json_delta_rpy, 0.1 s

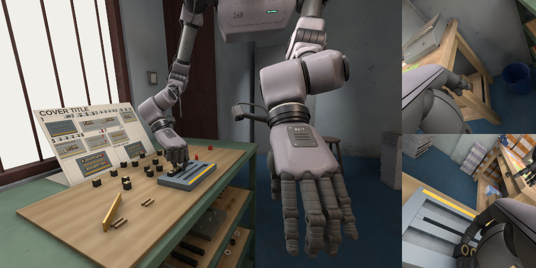R 286 -288 49, 0 1 -100, 58 81 1, 9, tips 15 29 124, 22 61 126, 5 45 62, -12 43 56, -28 40 51. L 622 -38 105, 0 0 -100, -100 0 0, 96, tips 15 12 123, 26 -105 124, 5 -106 125, -16 -106 122, -40 -102 103. Base. Camera 890 -128 292, -97 -12 -21, -12 99 -5

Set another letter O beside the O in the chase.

{"right": {"position": {"x": 0.1, "y": 0.0, "z": 0.9}, "grip": 0.11, "thumb": {"thumb_x": 0.0, "thumb_y": -1.2, "thumb_z": 0.0}, "index": {"index_x": 0.2, "index_y": 2.6, "index_z": 0.2}}}
